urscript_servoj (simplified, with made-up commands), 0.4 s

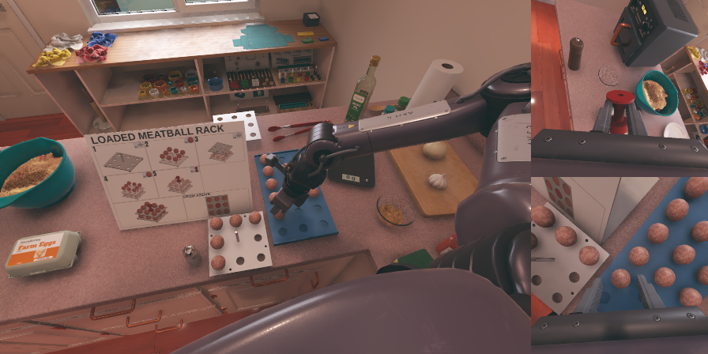R joints 94 60 -123 117 -45 -17 -72, 437 -212 85, 25 15 -96, 52 -85 0, 52. L joints 118 97 -102 121 -77 -34 -8, 481 506 346, 61 42 -67, 77 -51 38, 21. Torso joints 903. Base. Head -23 53. Camera 123 -28 692, 55 -24 -80, -40 -92 0
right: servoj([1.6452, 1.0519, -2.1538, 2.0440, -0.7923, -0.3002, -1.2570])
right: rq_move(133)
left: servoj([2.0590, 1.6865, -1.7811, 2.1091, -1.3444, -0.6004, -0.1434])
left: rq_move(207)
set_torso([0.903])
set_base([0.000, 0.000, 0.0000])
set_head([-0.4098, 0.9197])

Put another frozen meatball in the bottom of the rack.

right: servoj([1.5697, 1.0186, -2.1703, 1.9841, -0.7114, -0.3249, -1.2999])
left: rq_move(233)
set_base([0.000, 0.000, 0.0003])
